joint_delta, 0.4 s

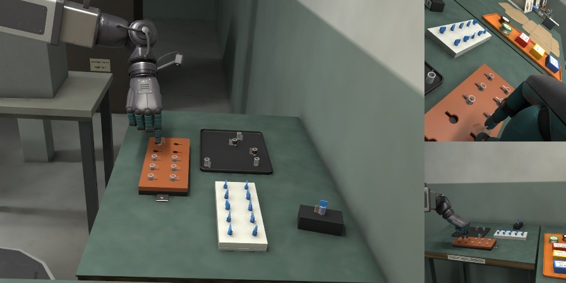R joints 1 76 53 -39 -80 107, 583 -131 59, 8 -3 -100, -14 -99 2, 0, tips 22 37 122, 21 59 122, 6 29 74, -8 26 66, -19 29 67. Torso joints 679. Base. Camera 449 -970 495, 27 84 -46, 96 -28 7

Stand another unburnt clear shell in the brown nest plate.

R499493495500498519501t501507498i500494499m500500500r499500502l502500498 B500500500
